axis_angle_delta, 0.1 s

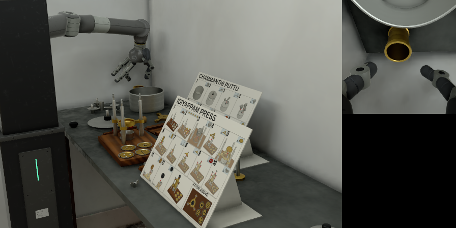R 498 -675 922, 34 -3 -94, 10 100 0, 74, tips 0 -50 176, 30 122 159, 0 48 178, -30 124 157. Base. Camera -1766 257 1437, 86 -43 -29, -45 -89 -3

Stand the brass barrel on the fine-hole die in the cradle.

position: 0.0 0.0 -0.6; rotation: -0.14 -0.99 0.00 2.7; gripper: 7.3; thumb: 0.0 0.1 0.0; index: 0.0 0.3 -0.3; middle: 0.0 -0.1 0.1; ring: 0.0 0.0 0.0
base: 0.0 0.0 0.0
